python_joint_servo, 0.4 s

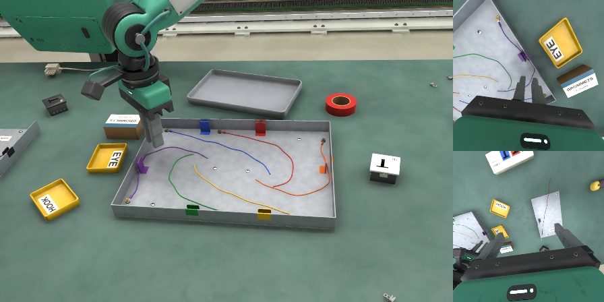R joints 109 1 -88 74 -72 97 -105, 567 113 219, 0 0 -100, 0 -100 0, 110. L joints -32 119 22 126 102 -65 9, 445 368 43, 1 0 -100, -61 -79 0, 14. Torso joints 536. Camera 1012 694 490, -75 -25 -61, -25 96 -8
right.servo_j([1.903, 0.018, -1.537, 1.298, -1.261, 1.695, -1.836])
right.gripper.move(0.110)
left.servo_j([-0.567, 2.071, 0.381, 2.193, 1.782, -1.132, 0.150])
left.gripper.move(0.014)
torso.move(0.536)

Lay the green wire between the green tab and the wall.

left.servo_j([-0.556, 2.079, 0.379, 2.138, 1.820, -1.146, 0.358])
